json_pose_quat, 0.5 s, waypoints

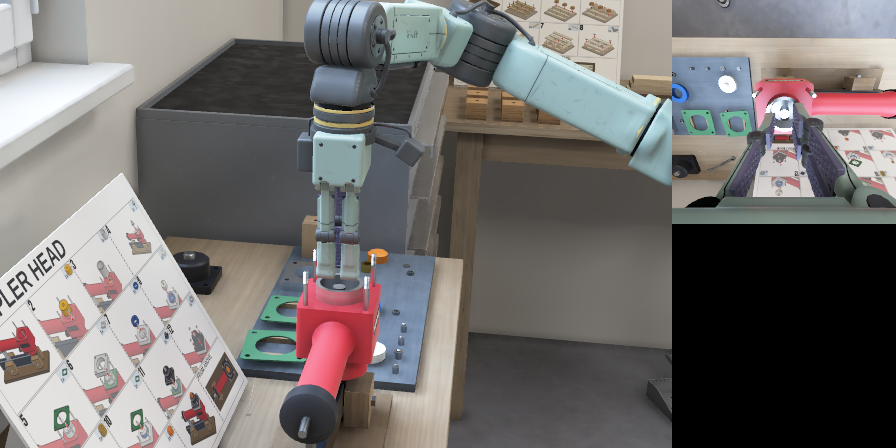R 733 151 197, 0 0 -100, 26 97 0, 22. Base. Camera 869 1217 628, -11 -93 -34, -99 11 3
{"arm": {"position": [0.733, 0.151, 0.197], "rotation": [0.002, -0.129, -0.992, 0.000], "gripper": 0.022}, "base": [0.000, 0.000, 0.000]}

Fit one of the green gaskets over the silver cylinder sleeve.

{"arm": {"position": [0.740, 0.095, 0.233], "rotation": [0.001, -0.128, -0.992, -0.001], "gripper": 0.062}}
